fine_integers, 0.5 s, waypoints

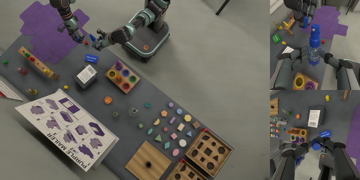R 660 -32 256, 23 42 -88, 13 -91 -40, 9, tips 0 -14 144, 12 11 146, -12 15 146. L 598 47 227, 31 -62 -72, -94 -30 -15, 29, tips 0 22 144, 12 -25 147, -12 -24 146. Base. Camera 824 514 1303, -13 -10 -99, -63 77 0
66013,-3188,25616,-26847,-1084,-3602,939,0,-1353,14396,1151,1092,14587,-1152,1500,14574,59827,4676,22688,20956,-16280,9608,2900,0,2155,14358,1151,-2499,14703,-1151,-2411,14645,0,0,0

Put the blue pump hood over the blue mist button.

66225,-3250,25464,-26842,-1078,-3567,45,0,1147,12996,1151,-935,13632,-1151,-977,13295,60036,4631,22569,20970,-16287,9569,1448,0,-693,13039,1151,83,13647,-1152,54,13665,-2658,1142,-11
